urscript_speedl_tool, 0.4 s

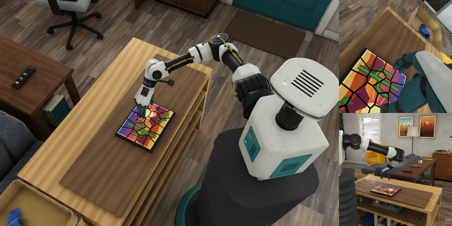R -89 1262 830, 0 100 0, -47 0 -88, 74, tips 15 2 125, 24 91 126, 6 92 125, -10 40 66, -21 39 59. Base. Camera 1428, 1 84 54, 100 -2 0

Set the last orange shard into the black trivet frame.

halt
